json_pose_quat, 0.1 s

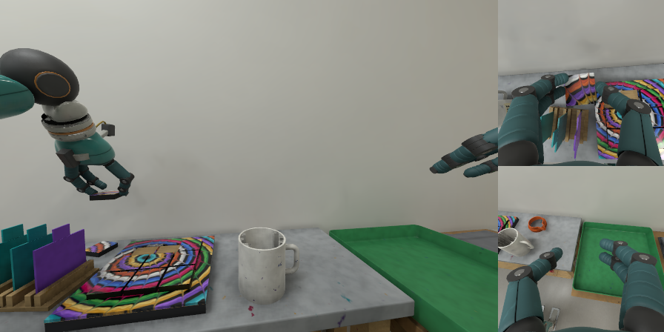R 403 -375 225, 79 13 -60, 17 -99 1, 55, tips 0 -37 146, 12 36 147, -12 36 147. L 625 250 163, 61 4 -79, -10 -99 -13, 41, tips 0 30 145, 12 -26 146, -12 -31 147. Base. Camera 198 -14 237, 99 -15 -5, -15 -99 0
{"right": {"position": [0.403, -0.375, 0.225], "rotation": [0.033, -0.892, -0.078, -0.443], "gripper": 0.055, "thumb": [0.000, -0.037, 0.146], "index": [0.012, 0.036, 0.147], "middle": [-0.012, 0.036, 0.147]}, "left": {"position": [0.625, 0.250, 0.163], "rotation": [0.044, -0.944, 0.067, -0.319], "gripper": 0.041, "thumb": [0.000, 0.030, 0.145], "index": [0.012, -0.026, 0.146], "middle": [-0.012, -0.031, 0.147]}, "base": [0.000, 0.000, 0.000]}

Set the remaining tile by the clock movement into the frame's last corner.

{"right": {"thumb": [0.000, -0.036, 0.146], "index": [0.012, 0.035, 0.147]}, "left": {"gripper": 0.026, "thumb": [0.000, 0.026, 0.145], "middle": [-0.012, -0.025, 0.146]}}
